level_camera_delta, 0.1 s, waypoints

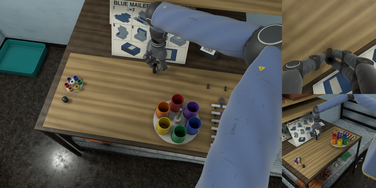R 62 931 623, 0 100 1, -64 -1 77, 14, tips 0 -19 177, 15 18 178, -15 17 178. Base. Camera 1797, -1 90 44, 100 1 0

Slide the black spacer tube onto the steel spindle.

R509468476499501500487t500507498i500496499m500494498 B500500500
